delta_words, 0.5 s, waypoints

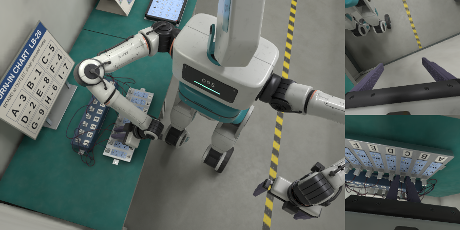R -226 1133 441, -68 71 21, -27 2 -96, 20. L 350 923 123, 0 100 0, 86 0 -51, 128. Base. Camera 1183, 2 91 42, 100 -2 0

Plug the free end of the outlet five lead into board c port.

R right 13 up 17 near 4 tipaway 0 open 5 L right 0 B500500500
